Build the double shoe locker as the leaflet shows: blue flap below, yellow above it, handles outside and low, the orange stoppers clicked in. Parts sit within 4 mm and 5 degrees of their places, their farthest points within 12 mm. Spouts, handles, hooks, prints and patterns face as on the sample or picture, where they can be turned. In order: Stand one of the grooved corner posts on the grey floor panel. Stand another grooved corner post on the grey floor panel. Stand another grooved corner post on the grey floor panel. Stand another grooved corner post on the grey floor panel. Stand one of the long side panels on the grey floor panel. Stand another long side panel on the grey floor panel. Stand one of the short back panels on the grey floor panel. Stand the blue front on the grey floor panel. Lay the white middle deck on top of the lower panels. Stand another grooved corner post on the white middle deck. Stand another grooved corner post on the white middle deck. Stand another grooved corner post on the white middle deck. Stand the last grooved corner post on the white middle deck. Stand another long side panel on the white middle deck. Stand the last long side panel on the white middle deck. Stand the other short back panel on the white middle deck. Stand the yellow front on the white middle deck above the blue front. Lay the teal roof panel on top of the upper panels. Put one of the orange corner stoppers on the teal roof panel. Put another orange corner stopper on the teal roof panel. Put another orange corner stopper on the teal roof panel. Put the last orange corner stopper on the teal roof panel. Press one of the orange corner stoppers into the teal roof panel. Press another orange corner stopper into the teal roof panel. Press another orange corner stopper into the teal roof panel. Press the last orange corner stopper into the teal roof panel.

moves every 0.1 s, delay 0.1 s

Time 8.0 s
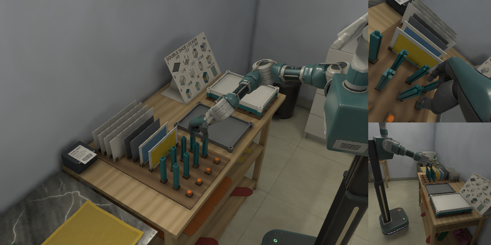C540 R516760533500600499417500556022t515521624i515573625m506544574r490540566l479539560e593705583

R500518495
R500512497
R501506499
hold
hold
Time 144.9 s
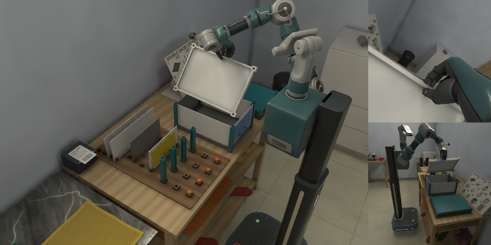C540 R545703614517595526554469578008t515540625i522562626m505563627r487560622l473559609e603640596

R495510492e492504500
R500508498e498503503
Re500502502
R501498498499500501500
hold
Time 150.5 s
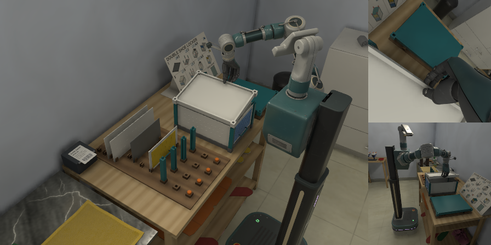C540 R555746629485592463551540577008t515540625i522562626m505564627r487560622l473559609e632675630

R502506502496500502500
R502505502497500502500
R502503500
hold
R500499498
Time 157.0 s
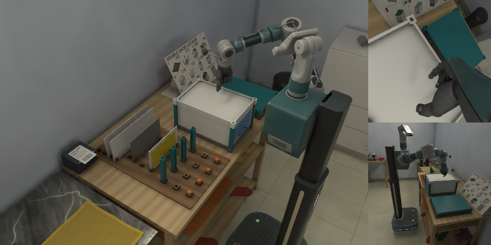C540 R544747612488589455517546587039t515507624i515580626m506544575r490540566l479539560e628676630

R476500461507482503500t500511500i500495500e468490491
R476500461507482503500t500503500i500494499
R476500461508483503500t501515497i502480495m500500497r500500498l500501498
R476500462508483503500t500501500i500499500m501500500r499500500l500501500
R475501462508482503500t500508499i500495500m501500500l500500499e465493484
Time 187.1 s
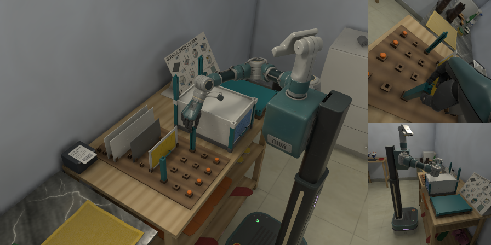C540 R512768559498600499443499418010t515528624i515564626m506543574r490540566l478539560e594724624

Rt500504500i501494500
Rt500503499i500495498
Rt501508497i501491496m500500498r500501498l501500498
Rt501514495i502486494m500500497r500500497
R500495499t501515496l501500497
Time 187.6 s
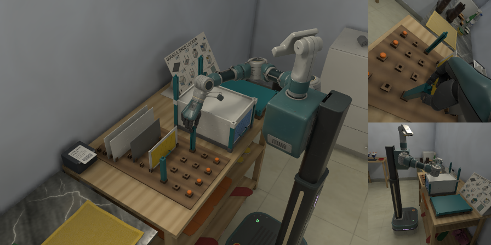C540 R512768559498600499443499418007t515529624i516560625m506543573r490540565l479539559e594724624

R500487499m500500497r500500497
R500476498m500500497r500500497l501500497
R501467498m500500497r500500497e497482502
R500458498e496476502
R500449499m500500497r500500497l500500498e496471502
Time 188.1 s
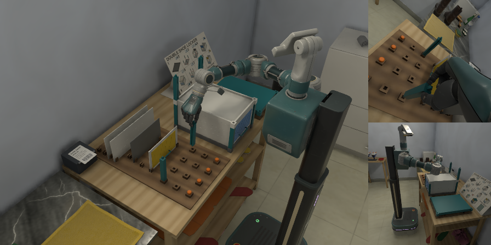C540 R512757559498600499443499418007t515530624i516560625m506544569r490540561l479539555e593720624

R501444500
R503442501
R508445503i502488496m500500497r500501498l500501498
R516448508
R526456514
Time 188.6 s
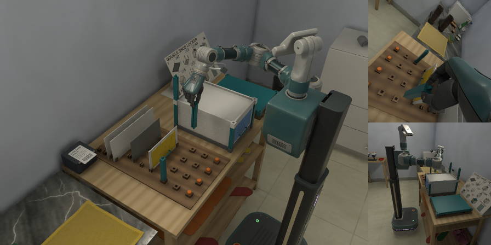C540 R514730560498600499443499418007t515530624i516560625m507544565r490540558l479540552e592705625

R536465520i502487496m500501498r499501499l500501499e532484514
R543477525
R547487527
R548495527r500502499l500501499
R548497527
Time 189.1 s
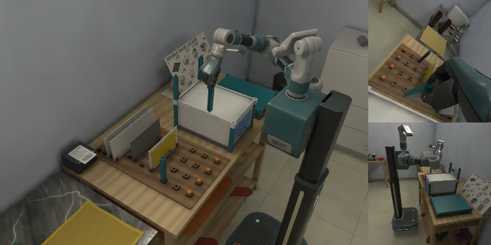C540 R534716573498600500443498418007t515531624i516560625m507545562r490541556l478541551e609700632

R548497528500499499500
R548498528e555506505
R548498528e556503501
R548498528
R548497528500499499500
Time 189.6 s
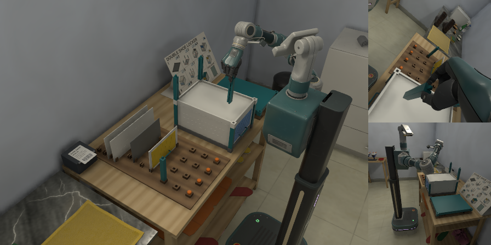C540 R559715588498600500443499418007t515531624i516560625m507545562r490543556l478542550e636703635

R548497528
R548497528
R547497527
R542501524
R533509519500499499500
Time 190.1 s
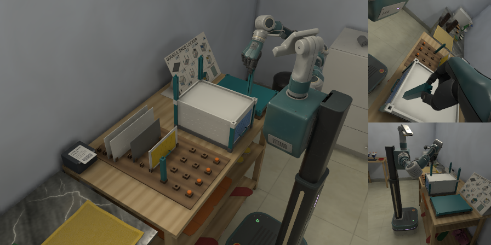C540 R583713603498600500444499417007t515531624i516560625m507545562r490543556l478542550e663704630

R521515512
R509516504
R502512500
hold
R500501498
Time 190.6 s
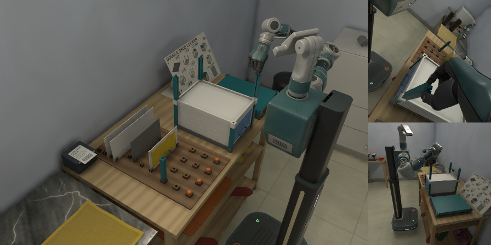C540 R591720608499600500445499417007t515531624i516560625m507545562r490543556l478542550e675705624

hold
hold
R500503498500503500500
R500507498500505500500
R501508498
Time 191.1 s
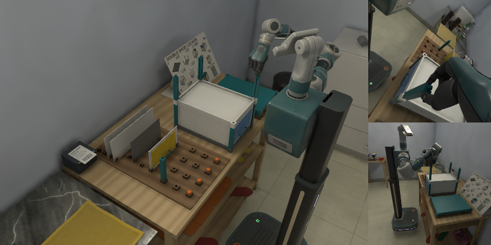C540 R591721608499600500443499418007t515531624i516560625m507545562r490543556l478542550e676705624

R501507498
R500507498
R499507498
hold
R500503499
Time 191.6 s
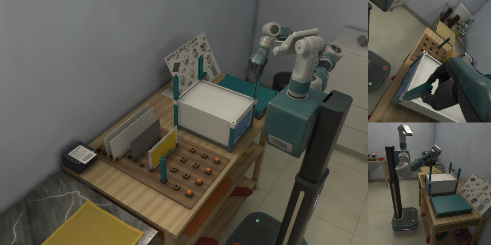C540 R591724608499600499441499419007t515531624i516560625m507545562r490543556l478542550e678705622

hold
hold
R501497499
R501491499
R500487498
R500486498
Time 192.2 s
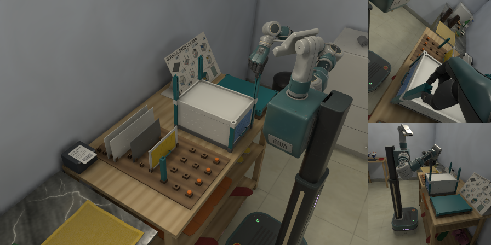C540 R591723608499600499441499419007t515531624i516560625m507545562r490543556l478542550e678705623

R500491498
R500494498
hold
hold
hold
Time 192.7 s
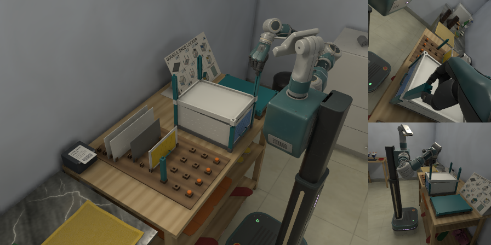C540 R591720608499600499441499419007t515531624i516560625m507545562r490543556l478542550e677705623

R500493498
R500488498
R498489499500500499500
R497495499500500498500
R497498499
hold
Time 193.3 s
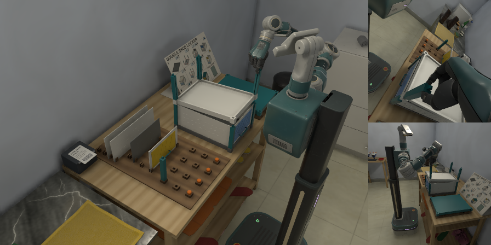C540 R590717608500600499441499419007t515531624i516560625m507545562r490543556l478542550e674705625

Rt502513496
hold
hold
hold
R499506499500498499500
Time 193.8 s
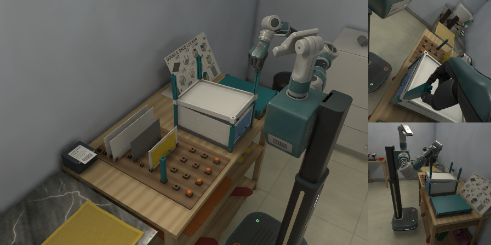C540 R590717608501600499441500419007t516531624i516560625m507545562r490543556l478542550e673705625

R499513500499497499500
R499514500
R500510499500499500500
R500508498
R500507498
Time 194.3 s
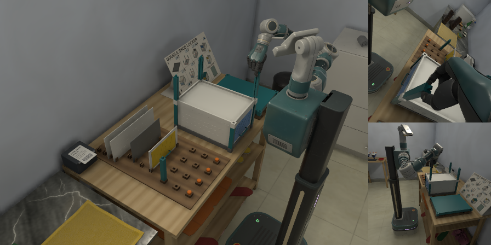C540 R590722609501600498443499418007t516531624i516560625m507545562r490543556l478542550e674706625

R500505498
hold
hold
hold
R503504498501499502500t502523491i504477490m500500501r500500501l501500501
R505508498501499504500t504536483i507465481
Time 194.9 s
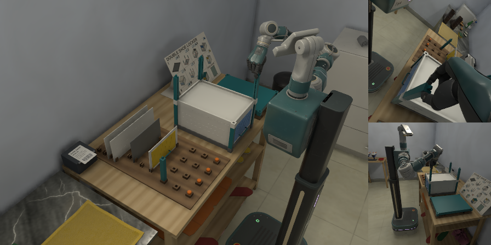C540 R590724608501600499444500417007t516531624i516560625m507545562r490543556l478542550e675706625

R505509498501499503500t505539480i507462477
R503511499t505539480i505461477
R501513500r500500499
R500513501m500500499
Ri508461477
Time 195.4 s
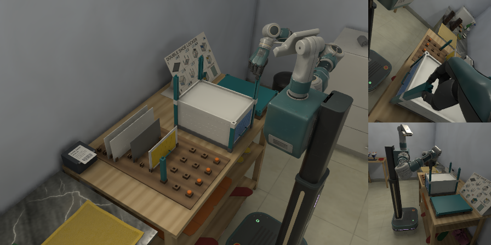C540 R591726608497600500445498417005t515533623i516560625m507545563r490543557l479542551e679705622

hold
hold
R499506499
R499503499500501499500
R499502499500508499500
R499503499500514500500
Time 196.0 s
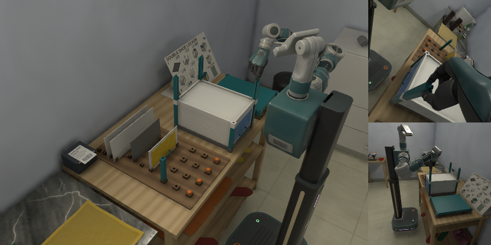C540 R591726608497600500444498417005t515533623i516560625m507545562r490543556l479542551e679705622

R500503498500512500500
hold
hold
hold
Rt504521492i503478491
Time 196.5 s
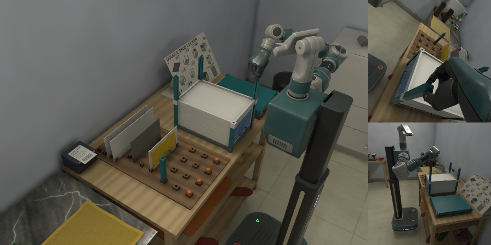C540 R591726608497600500433498425005t512533623i516560625m507545562r490543556l479542551e683704620

Rt499500500i500499500
Rt500499500i500501500
Rt500499500i500502500
Rt501499500i500502500
Rt501498500i500502500
